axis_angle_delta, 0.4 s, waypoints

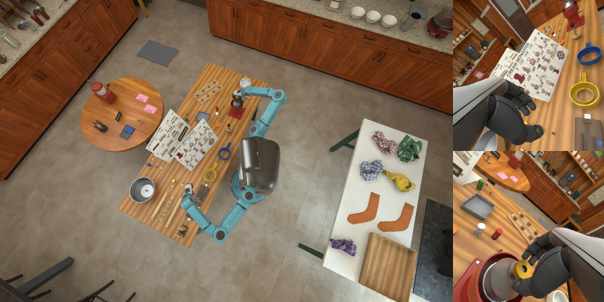R 277 -633 237, -1 -1 -100, 90 -43 0, 36, tips 15 21 124, 24 73 125, 6 73 125. L 475 262 336, 0 0 -100, -50 87 0, 28, tips 15 -26 124, 24 -68 125, 6 -68 125. Base. Camera 142 364 1762, 9 -30 -95, -98 -18 -3

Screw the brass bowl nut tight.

right position: 0.1 0.0 -0.1; rotation: 0.01 0.00 1.00 34.0; gripper: 3.6; thumb: 0.0 0.0 0.0; index: 0.0 0.0 0.0; middle: 0.1 0.1 0.0
left position: 0.0 0.0 0.1; rotation: 0.89 -0.45 0.08 0.1
base: 0.0 0.0 0.0
